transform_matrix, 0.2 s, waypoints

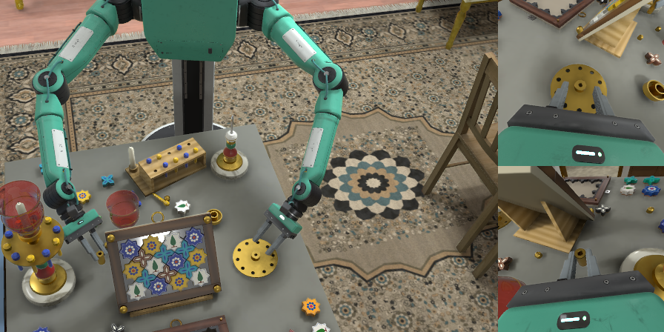R 900 -220 870, 61 57 -55, 69 -73 0, 20. L 840 262 851, 49 -59 -64, -77 -64 0, 49. Base. Camera 1793 105 2298, -66 6 -75, 1 100 7
right matrix: 0.399 0.689 0.605 0.900 0.380 -0.725 0.574 -0.220 0.834 0.001 -0.551 0.870; gripper: 0.020
left matrix: 0.404 -0.771 0.492 0.840 -0.494 -0.637 -0.592 0.262 0.770 -0.004 -0.638 0.851; gripper: 0.049
base: 0.000 0.000 0.000

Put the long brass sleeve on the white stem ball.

right matrix: 0.378 0.711 0.593 0.860 0.382 -0.704 0.599 -0.251 0.843 0.001 -0.538 0.882; gripper: 0.012
left matrix: 0.404 -0.771 0.492 0.840 -0.495 -0.637 -0.591 0.262 0.769 -0.005 -0.639 0.852
